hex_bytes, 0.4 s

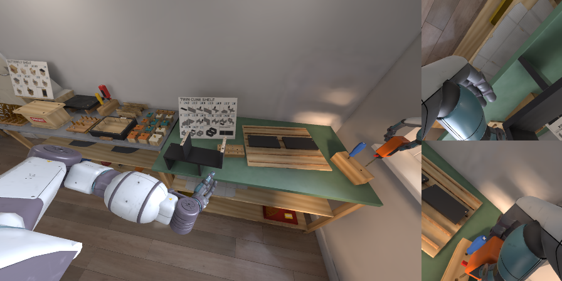R 849 460 448, 1 100 1, -7 -1 100, 35, tips 21 29 153, 30 85 154, 6 85 155. L 5 623 356, 50 1 86, 0 -100 1, 51, tips 21 -22 153, 30 -93 155, 6 -93 155. Base. Camera 754, 0 71 71, 100 0 0

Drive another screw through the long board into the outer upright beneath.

7FF8067B6800800800D3680080080080080080080080080080080080080080080093F800800800800800800800800800800800800
